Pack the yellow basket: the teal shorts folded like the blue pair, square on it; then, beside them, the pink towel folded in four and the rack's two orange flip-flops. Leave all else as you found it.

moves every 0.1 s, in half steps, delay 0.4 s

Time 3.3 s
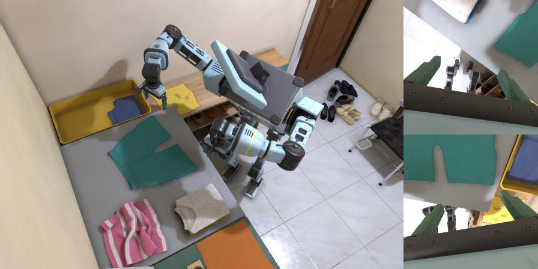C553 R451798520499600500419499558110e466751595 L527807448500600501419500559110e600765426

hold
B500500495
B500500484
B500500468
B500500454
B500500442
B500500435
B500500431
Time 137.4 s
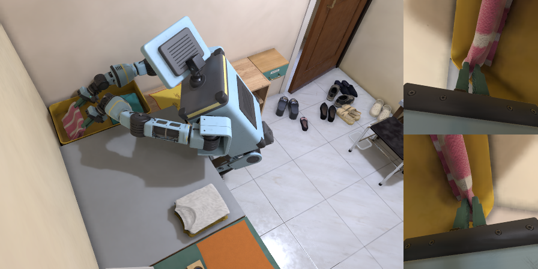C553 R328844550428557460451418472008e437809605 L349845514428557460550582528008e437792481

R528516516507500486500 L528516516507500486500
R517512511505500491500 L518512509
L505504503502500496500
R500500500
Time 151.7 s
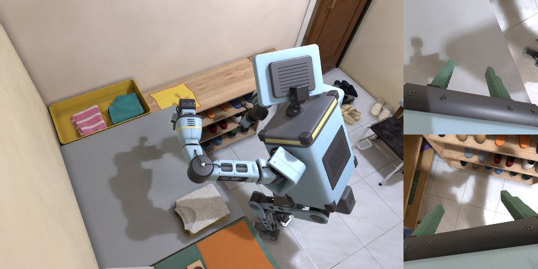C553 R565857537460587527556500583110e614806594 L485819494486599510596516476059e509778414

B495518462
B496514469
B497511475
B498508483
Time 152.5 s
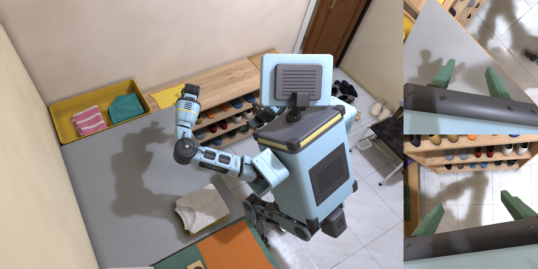C553 R581857539469587537577500563110e643806580 L491819520489599513585516450059e492778436

hold
hold
hold
hold
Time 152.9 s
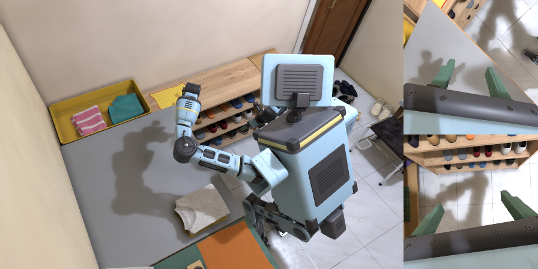C553 R582857539470587538578500563110e645806579 L492819521489598514585516449059e492778437

B505499498
B516496493
B530493487
B542490482
B551488478
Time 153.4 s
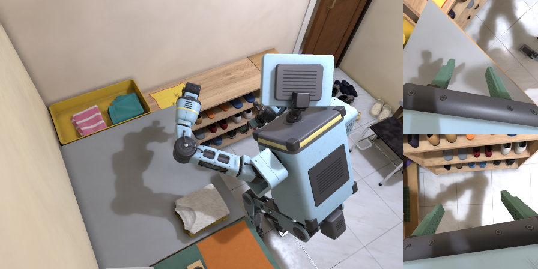C553 R581857539470587538578500563110e645806579 L492819521489598514585516449059e492778437

B557487476
B560486474
B559486474
B555486476
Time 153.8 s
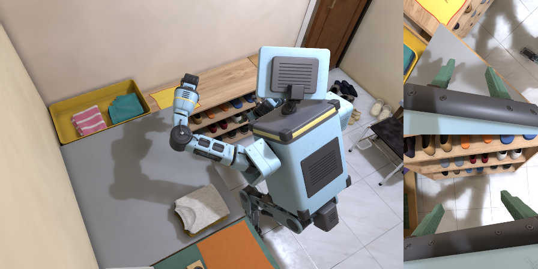C553 R579857555471587539581500559110e645806589 L489819540490598514582516446059e487778453

B548488479
B538491483
B526494489
B513497494
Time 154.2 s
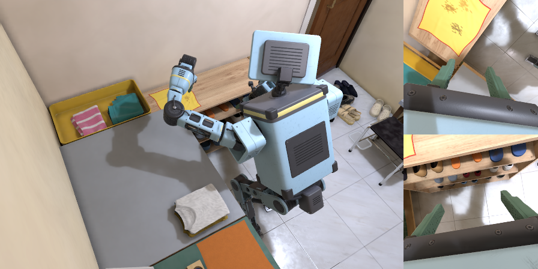C553 R577857583474588541585500553110e645806612 L486820576491599515578516439059e477778489

hold
hold
hold
hold
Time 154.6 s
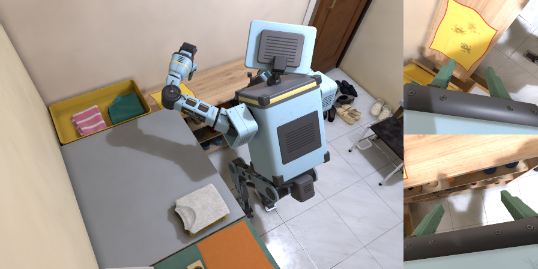C553 R577857600476588542587500549110e646806628 L486820597492599515575516436059e472778513

hold
hold
R499506502502500501495
R498540513505494503500
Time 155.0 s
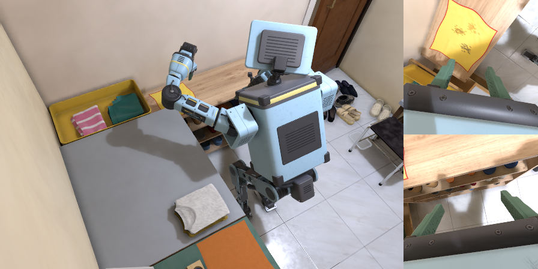C553 R577857599476587542587500549110e647806628 L486819596492598515575516436059e472778514

R497574523508490506495
R497590528512488508500e528540494
R495592527512488508495e524538492
R495592527512488508500e523542489
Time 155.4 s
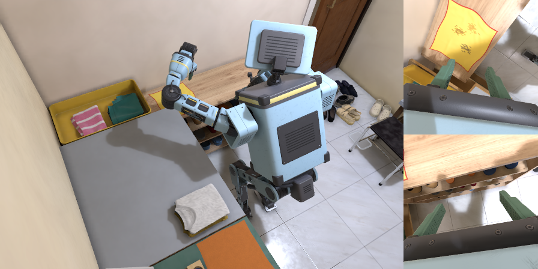C553 R577858600475587543587500549105e647807628 L486819597492598515575516436059e472778514

R495590527512488508495e522542489
R493582528512488508500e517538488
R492574529510490507496e513532488
R489572530509492509500e508532488
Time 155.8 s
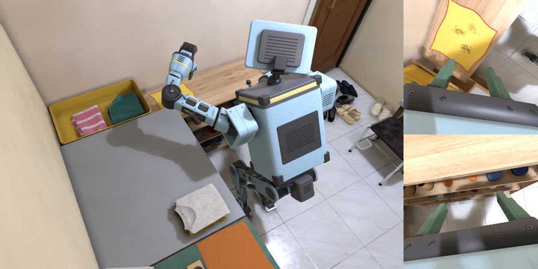C553 R576878606467582547583500556095e652815627 L486819597492598515575516436059e472778515

R487572529509492509496e505532487
R488572528508490506500e504534484
R488570528507490508496e500534482
R487570529509492509500e497536480
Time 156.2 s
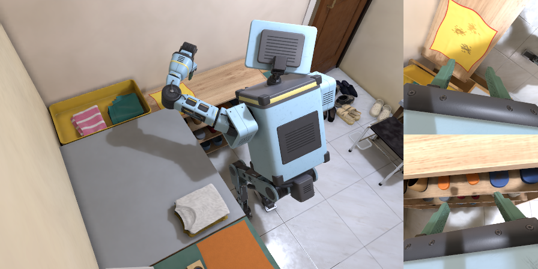C553 R574895612459576551578500563086e655823625 L486819597492598515575516436059e472778515

R488564528509492509500e495536479
R494540517
hold
hold
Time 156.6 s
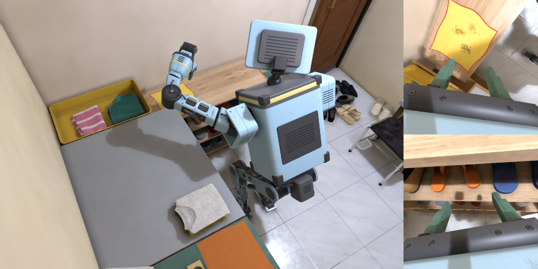C553 R572911619452570553574500568078e656831621 L486819597492598515575516436059e472778515

hold
R489510512502502501500
R478520525504502502497
R475524528503502504500
R477522528503502504500
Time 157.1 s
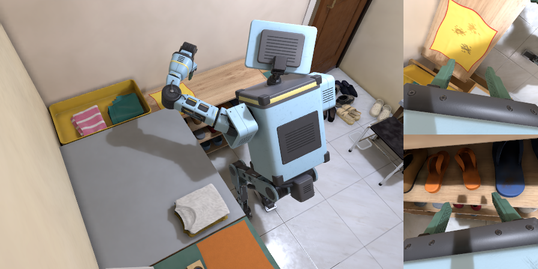C553 R571918622448567553572500570078e655835618 L486819597492598515575516436059e472778515

R477524528503502504500e472512488
R476522530504502505500
R475522528
R476522526504502502500
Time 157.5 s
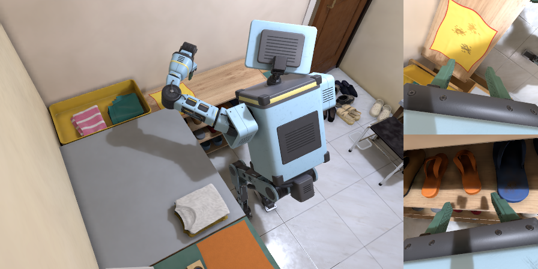C553 R567922626448565555573500569075e652838616 L486819597492598515575516436059e472778515

R475520528
R476518526
R477516527
R477516527e469504486
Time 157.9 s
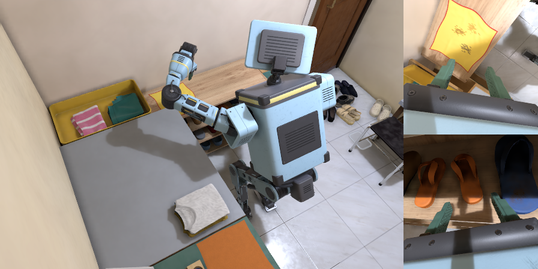C553 R562927632447563557574500568075e646841613 L486819597492598515575516436059e472778515

R476516526e465504485
R477514524e469508482
R488510514e482506486
hold
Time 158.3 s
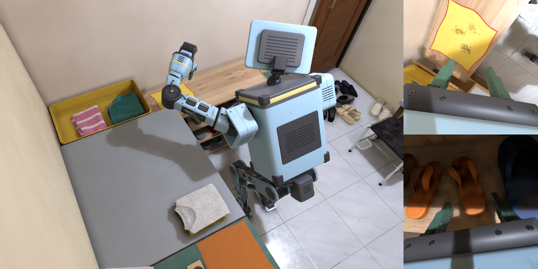C553 R556931638447561559574500567075e641844609 L486819597492598515575516436059e472778515

R500500500
hold
R500500500500500500460
R500500500500500500460
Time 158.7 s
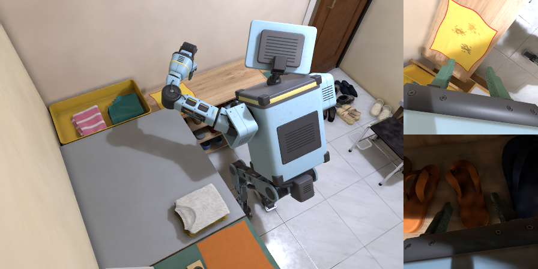C553 R552934643447562559574500567075e634845606 L486819597492598515575516436059e472778515

R500500500500500500460
R500500500500500500460
R500500500500500500490
R500500500500500500490
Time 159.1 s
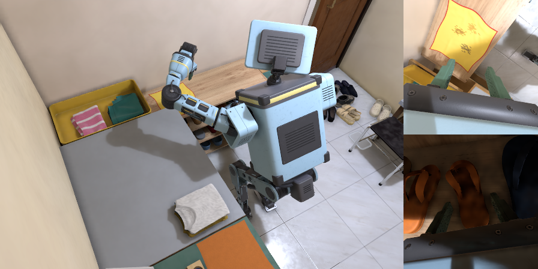C553 R552934643447562559574500567066e634845606 L486819597492598515575516436059e472778515

R500500500500500500490
R500500500500500500490
R500500500500500500490
R500500500500500500490
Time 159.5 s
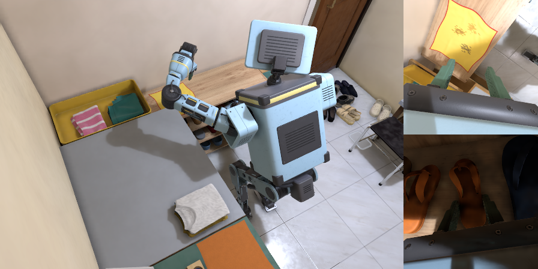C553 R552934643447561559574500567044e634845606 L486819597492598515575516436059e472778515

R500500500500500500490
R500500500500500500490
R500500500500500500490
R500500500500500500490
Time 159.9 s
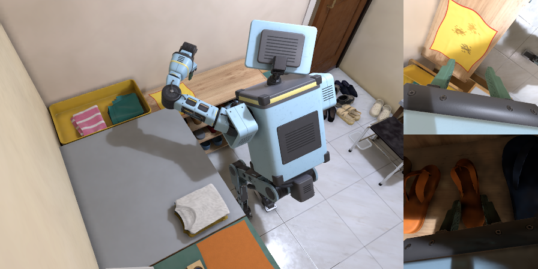C553 R552934643447561559574500567038e634845606 L486819597492598515575516436059e472778515

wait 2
R501484498
R505468494
R517468484
R529482470498500499500e531486523
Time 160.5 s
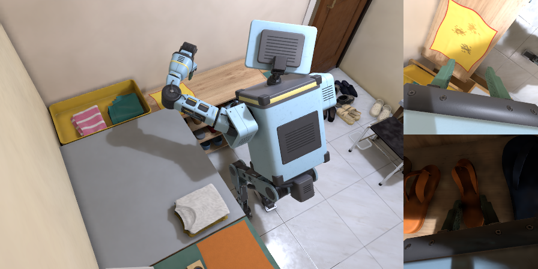C553 R552934643447561559574500567035e634845606 L486819597492598515575516436059e472778515

R532488464498500499500e530488520
R534488464498500499500
R535488462498500499500
R534488464498500499500
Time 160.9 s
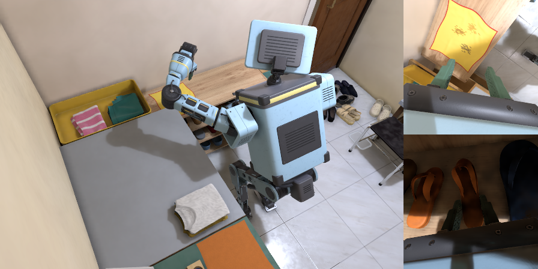C553 R555929640447562558574500567035e638843610 L486819597492598515575516436059e472778515

R532490463499500497500e525494508
R532488463497500496500e522492509
R536482460492500494500e525486513
R539478459489500490500e527478518
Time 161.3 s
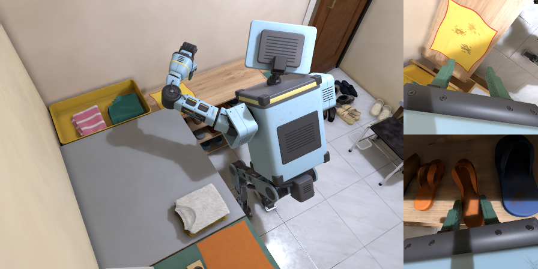C553 R562926632448563557574500567035e646841614 L486819597492598515575516436059e472778515

R539474459488500489500e522476518
R538474456486500488500e520476517
R538474456487500486500e519476516
R540474457487500486500e518478514
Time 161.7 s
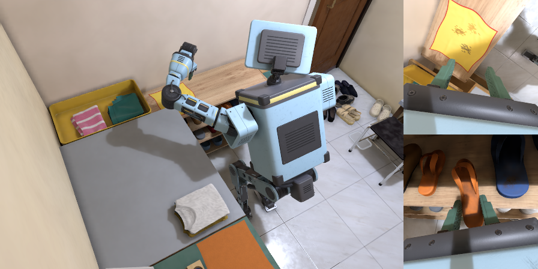C553 R570923623450567555574500567035e652839616 L486819597492598515575516436059e472778515

R540474457487500486500e518476514
R540474457487502486500e517478511
R538474456486502488500e515480510
R536476460488500489500
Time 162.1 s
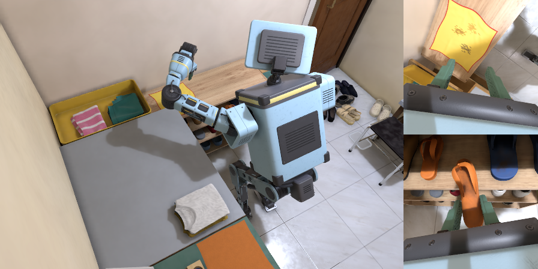C553 R578917614457577547574500567035e657833620 L486819597492599515575516436059e472778515

R522484475493500492500
R506494492497500496500
hold
hold
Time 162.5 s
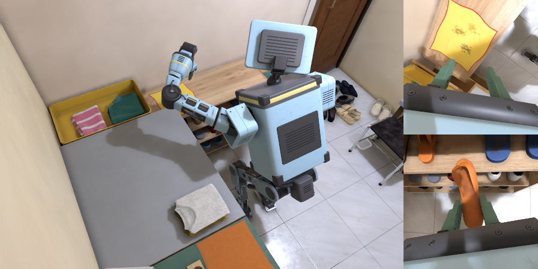C553 R587911604465585539574500567035e661828622 L486819597492598515575516436059e472778515

R505464503498492499500
R510428503498482499500e526440524
R513412502498478499500e529426526
R513414502497478496500e530428520
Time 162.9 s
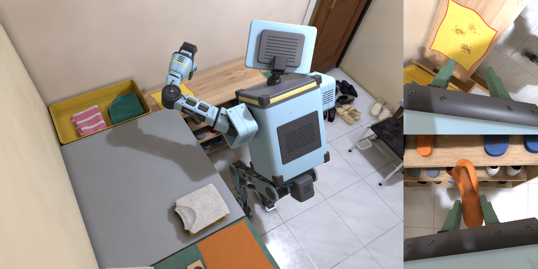C553 R589909602467587537574500567035e662827623 L486819597492598515575516436059e472778515

R513416502497478496500e533428515
R513416502497478496500e535424511
R514416503497478496500e533422506
R513416505497478496500
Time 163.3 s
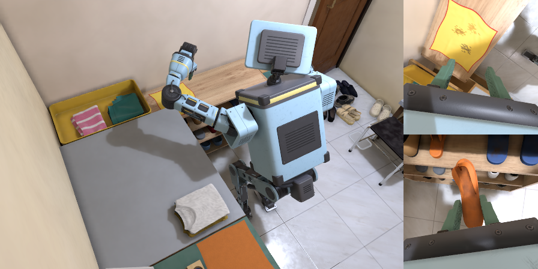C553 R591895602463587532565500576035e667817627 L486819597492598515575516436059e472778515

R512420513499474497500
R510424521498468499500
R511428523498466499500
R511428523500466500500e552432477 Le502500501
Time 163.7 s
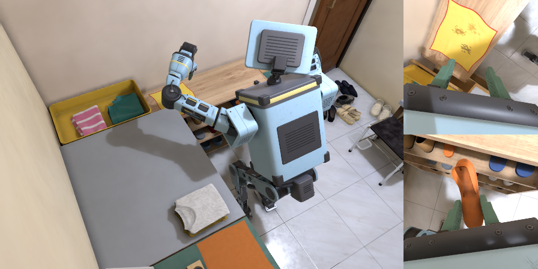C553 R594876603460589523551500586035e674800629 L486819597492598515575516436059e472778515

R511426523500466500500e549444474
R509426522500466500500e549468474
R509428522500464500500e544480475
R511428522498464499500e540486478
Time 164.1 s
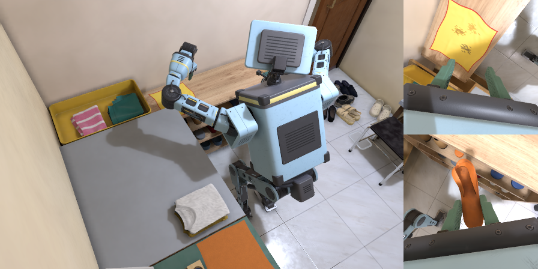C553 R596859607457589513529500596035e686785627 L486819597492598515575516436059e472778515

R511424522500464500500e531498482
R511432519500466500500
R505460512500480500500
R500486504500494500500
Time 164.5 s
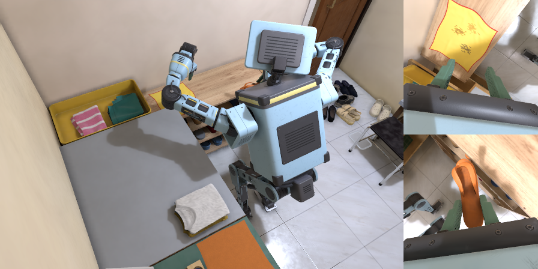C553 R598846611455589503507500600035e697777621 L486820597492599515575516436059e472779515

R500500500
hold
hold
hold
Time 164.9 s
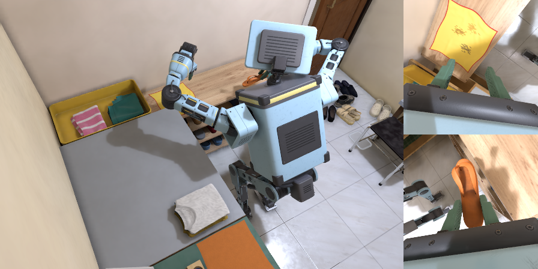C553 R600832615455589493485500599035e702776618 L486819597492598515575516436059e472778515

B499499500
B499495500
B499489500
B498482500
B498477500
B497472500
B497469500
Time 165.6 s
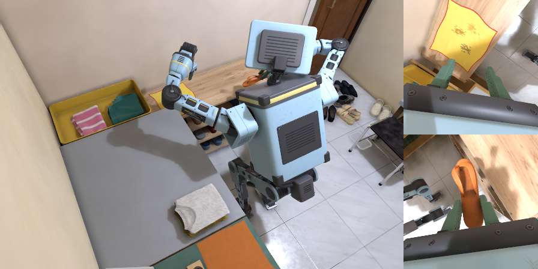C553 R601832615455589493485500599035e702776618 L486819597492598515575516436059e473778515

B497467500
B497466500
B496465500
B496465501
